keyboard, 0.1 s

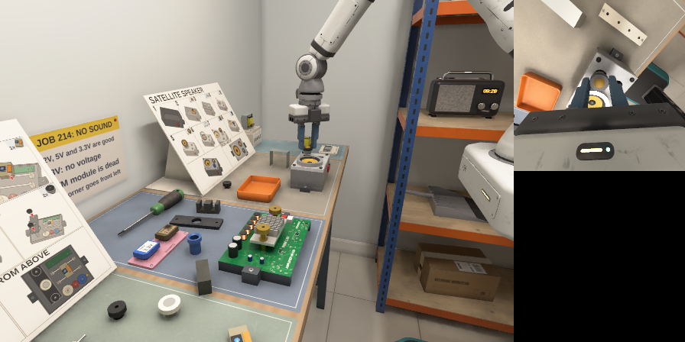R 151 255 892, 0 100 0, 96 0 29, 30. Base. Camera 357, 0 35 94, 100 1 0

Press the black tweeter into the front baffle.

> f1 x12
